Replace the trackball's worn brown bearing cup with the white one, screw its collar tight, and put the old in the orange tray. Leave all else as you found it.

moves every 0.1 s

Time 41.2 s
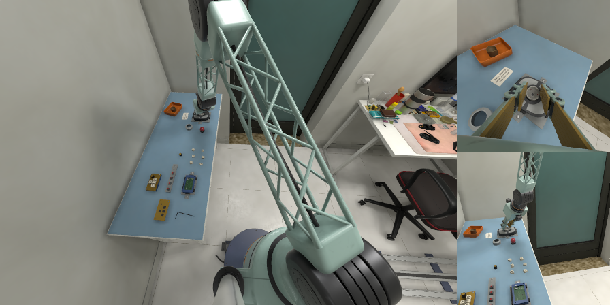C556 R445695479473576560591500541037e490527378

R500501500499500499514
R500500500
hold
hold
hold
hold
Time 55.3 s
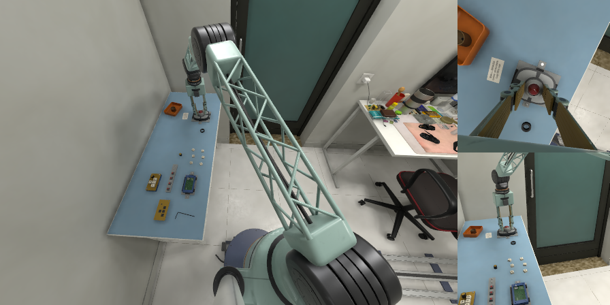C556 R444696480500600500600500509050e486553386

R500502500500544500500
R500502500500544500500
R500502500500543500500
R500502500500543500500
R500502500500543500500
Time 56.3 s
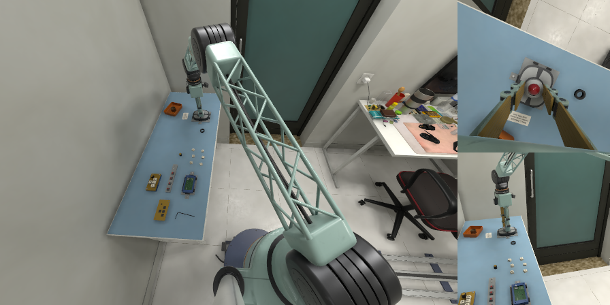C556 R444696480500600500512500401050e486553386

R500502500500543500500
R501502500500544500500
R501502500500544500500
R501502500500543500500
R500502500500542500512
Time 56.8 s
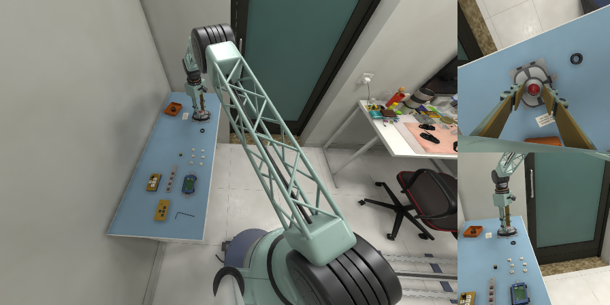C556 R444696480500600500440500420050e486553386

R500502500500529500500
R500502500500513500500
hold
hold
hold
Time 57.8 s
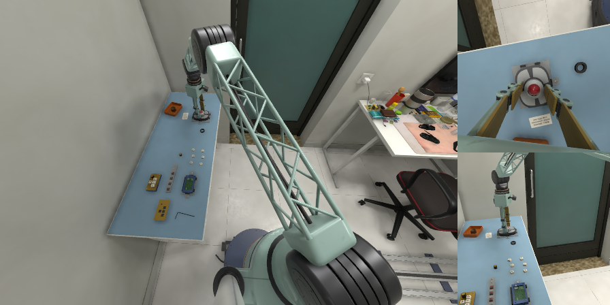C556 R444697480500600500463500407062e486554386

R500500500500458500500
R500500500500458500500
R500500500500458500500
R500500500500458500500
R500499500500458500500
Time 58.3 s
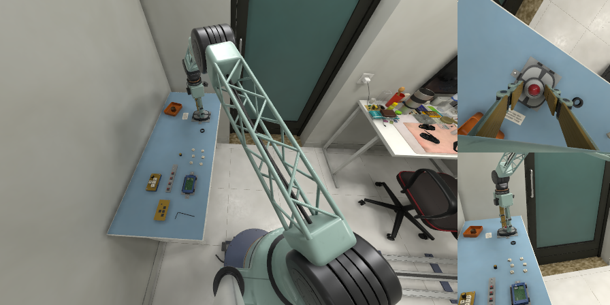C556 R444697480500600500544500410062e486553386

R501499500500458500500
R501500500500458500500
R500500500500458500500
R499500500500458500500
R500500500500458500500
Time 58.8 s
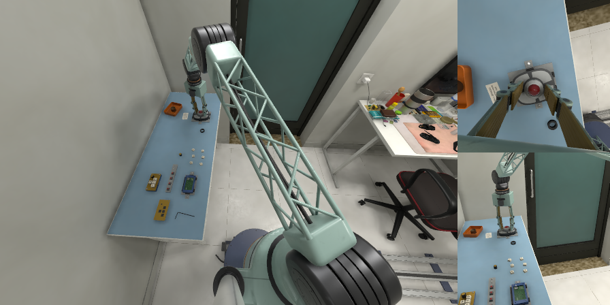C556 R444697480500600500594500465062e486553386

R500500500500458500500
R500500500500458500500
R500500500500458500500
R500500500500458500500
R500500500500458500500
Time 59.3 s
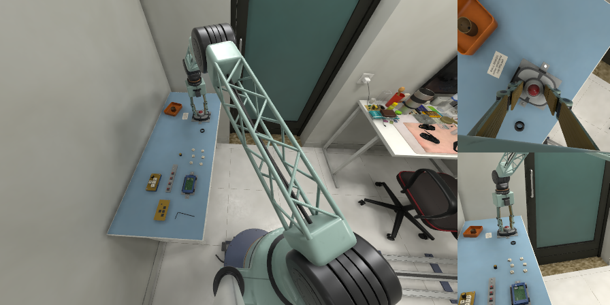C556 R444697480500600500592500539062e486553386

R500499500500458500500
R500500500500458499500
R500500500500458499500
R500500500500458500500
R500500500500458500500
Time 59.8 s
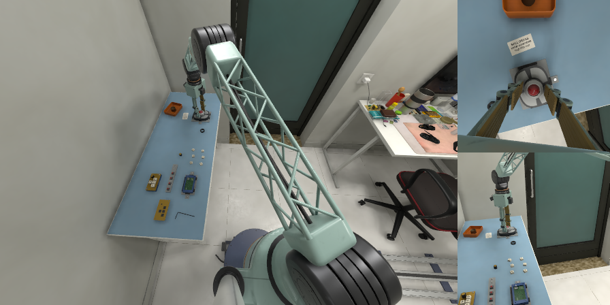C556 R444696480500600500547500588062e486553386

R500500500500458500500
R500500499500458500500
R501500500500458500500
R500500500500458500500
R499500500500458500500
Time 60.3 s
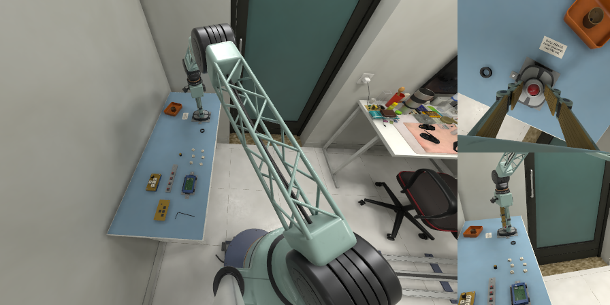C556 R444697480500600500466500594062e486553386

R500500500500458500500
R500500500500458500500
R500500500500458500500
R500500500500463500500
R500499500500478500500
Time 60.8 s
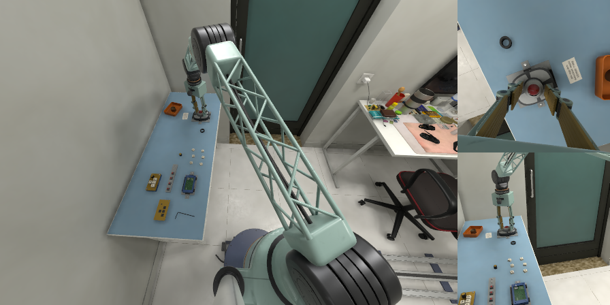C556 R444696480500600500413500550062e486553386

hold
R500500500
R500500500500501500479
hold
hold
hold
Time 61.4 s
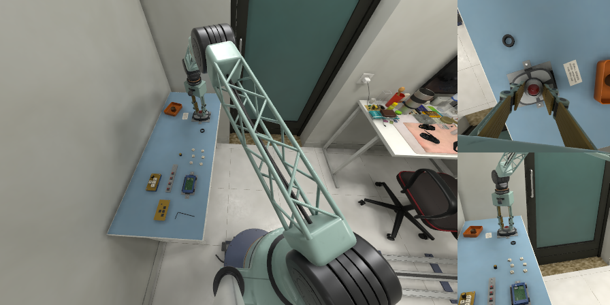C556 R444696480500600500412500548051e486553386

hold
hold
R500500500500505500500
R500500500500520500500
R500500500500534500500
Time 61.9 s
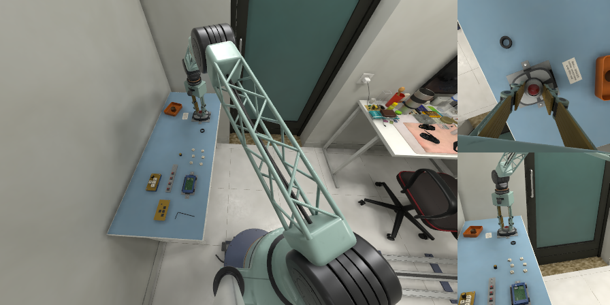C556 R444696480500600500419500558050e486553386

R500500500500541500500
R500500500500543500500
R501500500500542500500
R501500500500542500500
R500501500500542500500
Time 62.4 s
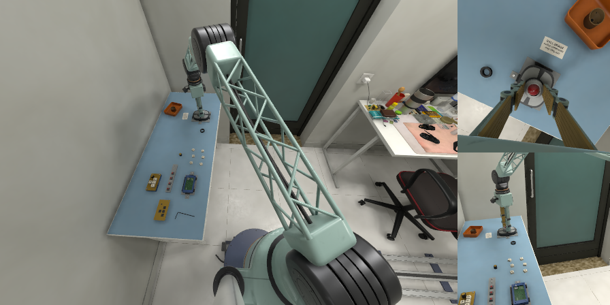C556 R445696480500600500480500598050e486553386

R499501500500542500500
R500501500500542500500
R500501500500542500500
R500501500500542500500
R500501500500542500500
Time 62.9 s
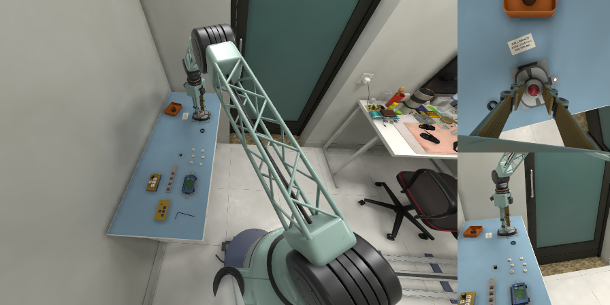C556 R444697480500600500553500585050e486553386

R500501500500542500500
R500501500500542500500
R500501500500543500500
R500501500500543500500
R500501500500542500500
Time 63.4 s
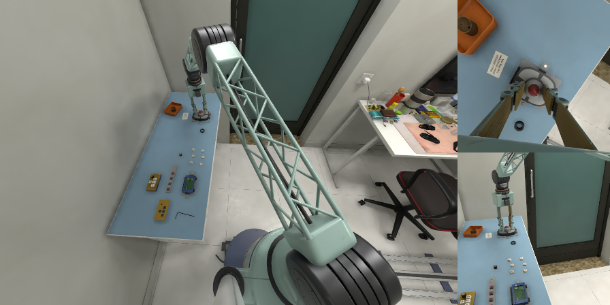C556 R444697480500600500597500525050e486553386

R500501500500542500500
R500501500500542500500
R500501500500542500500
R500501500500542500500
R500501500500542500500
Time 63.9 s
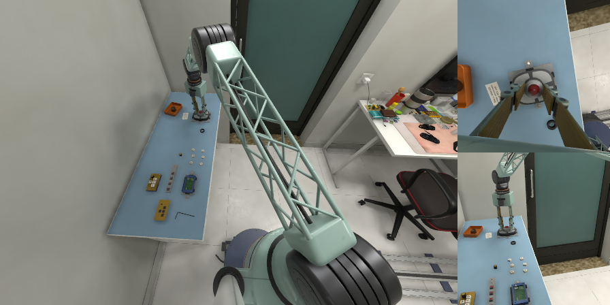C556 R445697480500600500591500459050e486553386

R500501500500542500500
R500501500500542500500
R499501500500542500500
R499501500500543500500
R500501500500542500500
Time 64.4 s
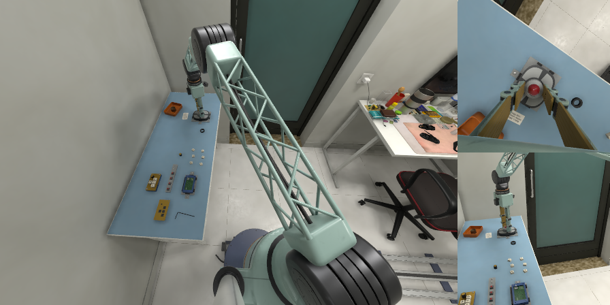C556 R444697480500600500537500407050e486553386

R500501500500541500500
R500501500500540500500
R500501500500539500500
R500501500500539500500
R500501500500539500500
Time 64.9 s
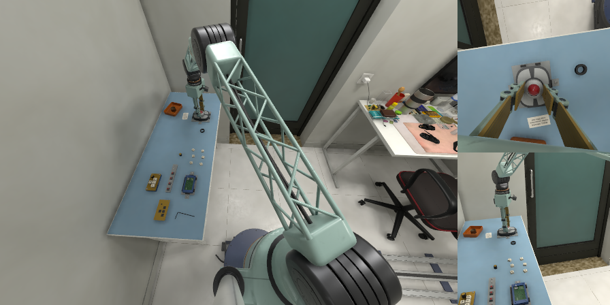C556 R444697480500600500460500408050e486553386

R500501501500538500500
R500501500500528500500
hold
R500501500500505500500
hold
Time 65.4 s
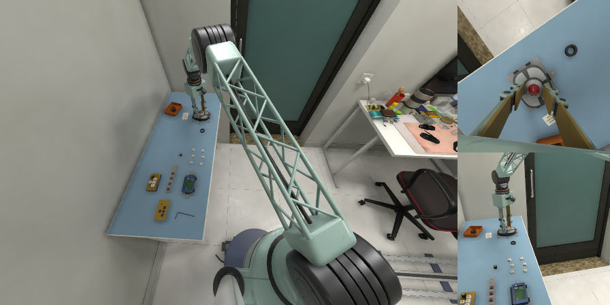C556 R444697480500600500430500429051e486553386

hold
R500501500500503500515
hold
hold
hold
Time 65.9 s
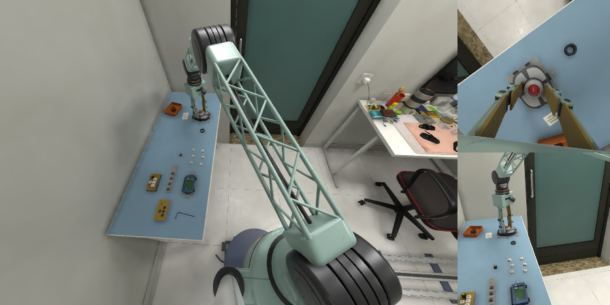C556 R444697480500600500428500430066e486554386

R500499500
R500492500
R500482500500500500540
R500471500504500502540
R500466500509500504540
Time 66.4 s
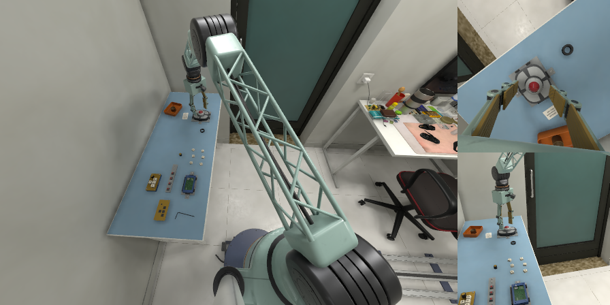C556 R444690480498600504428501431096e487547384

R502465495514500506540
R504466492516500507540
R506469487516500508540
R507470485516500508540
R508473482516500507539
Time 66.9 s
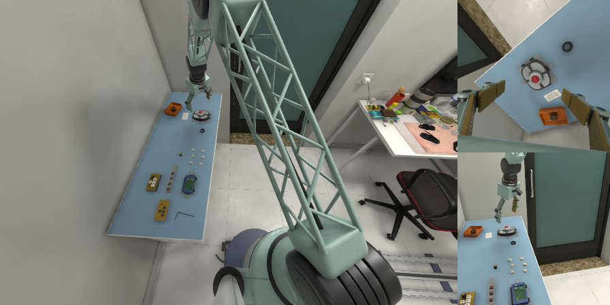C556 R447673474486594532427512433159e493514371

R509474480516500507500
R508478481515500507500
R507483485512500505500
R504490491507500503500
hold
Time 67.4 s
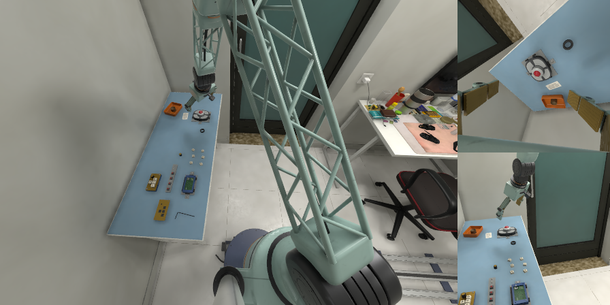C556 R450664467477582552425520436176e497498361

hold
hold
hold
hold
hold
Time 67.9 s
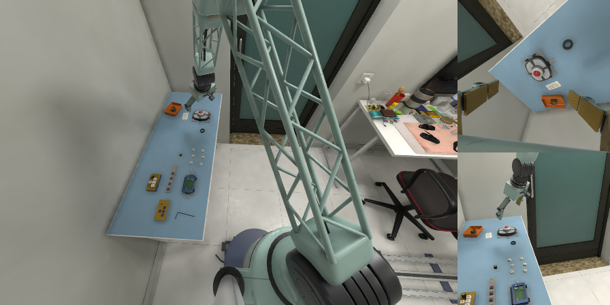C556 R450664467477583551426519436176e497498361

hold
hold
hold
hold
hold
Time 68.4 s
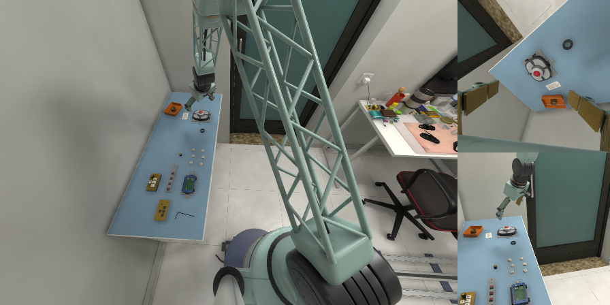C556 R450664467477583551426519436176e497498361

hold
hold
hold
hold
hold
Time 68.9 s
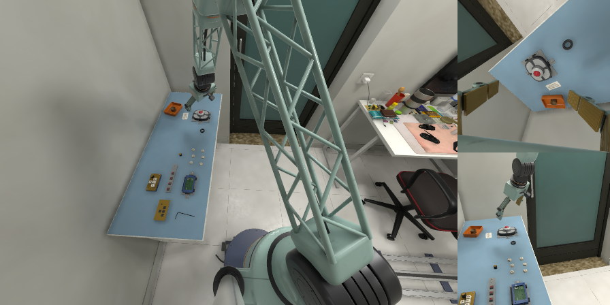C556 R450664467477583551426519436176e497498361

done
